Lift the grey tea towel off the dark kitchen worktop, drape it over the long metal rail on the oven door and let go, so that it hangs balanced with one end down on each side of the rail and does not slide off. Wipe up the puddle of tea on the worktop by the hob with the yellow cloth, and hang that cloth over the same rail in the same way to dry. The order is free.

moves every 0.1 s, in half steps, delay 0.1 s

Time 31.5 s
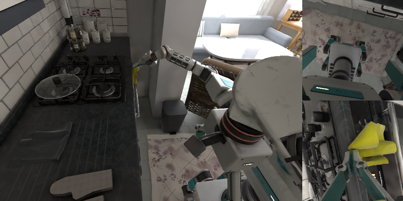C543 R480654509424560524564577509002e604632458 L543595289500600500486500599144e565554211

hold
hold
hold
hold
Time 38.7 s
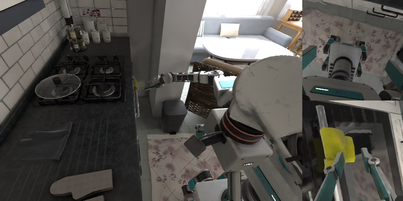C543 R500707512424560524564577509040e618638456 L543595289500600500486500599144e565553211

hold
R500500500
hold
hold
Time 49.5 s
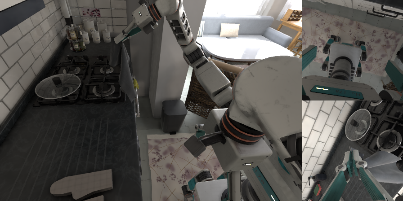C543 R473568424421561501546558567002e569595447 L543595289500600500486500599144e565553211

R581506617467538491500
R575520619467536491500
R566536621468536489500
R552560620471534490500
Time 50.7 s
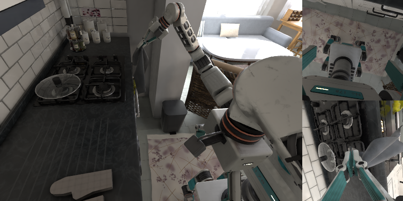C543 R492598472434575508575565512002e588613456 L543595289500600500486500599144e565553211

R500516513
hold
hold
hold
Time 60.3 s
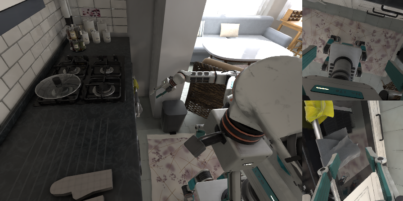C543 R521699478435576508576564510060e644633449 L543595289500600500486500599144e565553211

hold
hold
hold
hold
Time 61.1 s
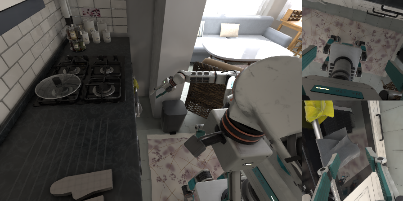C543 R521699478435576508576564510060e644633449 L543595289500600500486500599144e565553211

hold
hold
hold
hold
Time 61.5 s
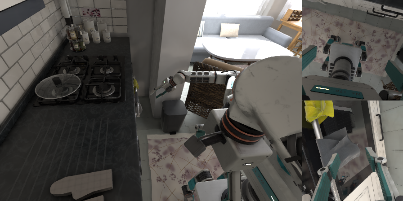C543 R521699478435576508576564510060e644633449 L543595289500600500486500599144e565553211

hold
hold
hold
hold
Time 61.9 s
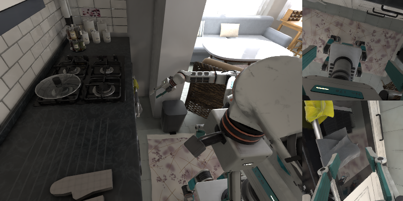C543 R521699478435576508576564510060e644633449 L543595289500600500486500599144e565553211

hold
hold
hold
hold
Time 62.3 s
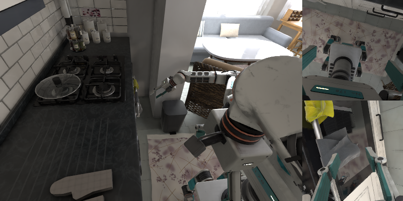C543 R521699478435576508576564510060e644633449 L543595289500600500486500599144e565553211

done
